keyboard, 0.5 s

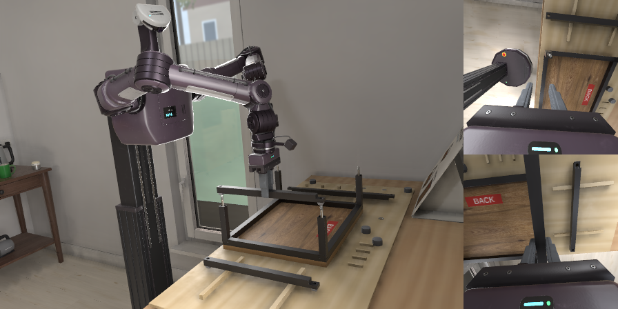R 71 351 1088, 0 100 0, -52 0 -86, 20. L 100 295 1492, 0 100 0, 86 0 -51, 34. Base. Camera 564, -2 21 98, 100 9 0

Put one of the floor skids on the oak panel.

R> d1 f8 w1 x20
